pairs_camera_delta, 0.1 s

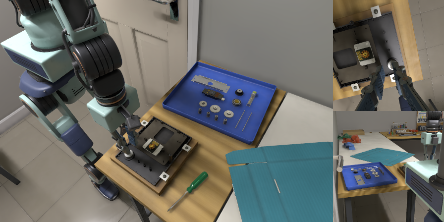R -103 87 605, 7 65 75, -59 63 -50, 21. Base. Camera 585, -6 -65 -75

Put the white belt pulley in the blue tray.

position x=-6 y=+14 z=+6 rotation rx=-0.3 ry=-0.3 rz=+0.4 | base forward=+0 left=+0 turn_left=+0.0
